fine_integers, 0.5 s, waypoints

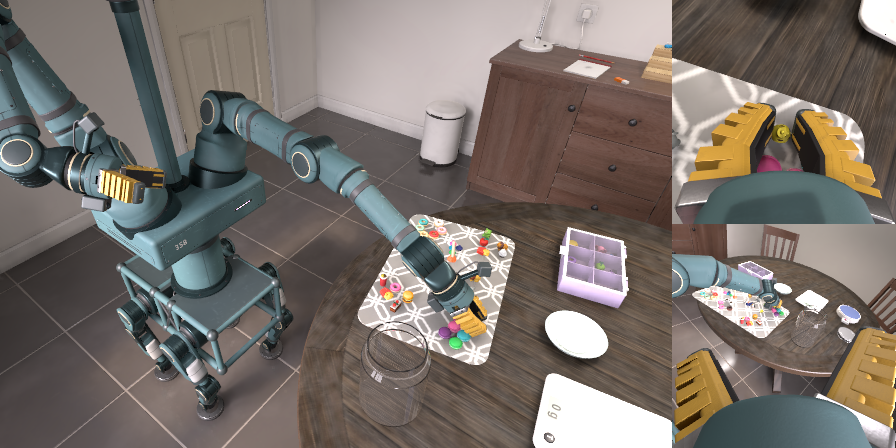R 400 -250 375, 77 59 -24, 64 -66 40, 87. L 878 119 22, 69 17 -71, 34 -94 10, 17. Camera 1011 -556 784, -48 62 -62, 79 61 0
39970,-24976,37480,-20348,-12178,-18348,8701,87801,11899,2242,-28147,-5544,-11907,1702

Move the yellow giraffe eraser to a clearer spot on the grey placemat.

40006,-24972,37474,-20350,-12178,-18344,8699,87456,12035,4166,-28171,-5564,-11928,1475
